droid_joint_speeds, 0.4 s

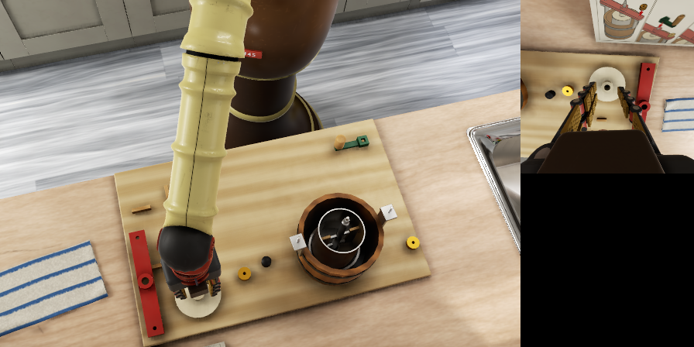R joints -1 46 32 49 0 53 -29, 781 8 1002, 0 -1 -100, 50 -87 0, 44. Torso joints 410. Base. Camera 1034 135 2141, -41 -4 -91, -18 98 4

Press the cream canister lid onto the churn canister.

[0.00, 0.09, 0.01, -0.04, 0.00, -0.08, 0.01, 0.97, 0.000, 0.000, 0.000, 0.000]
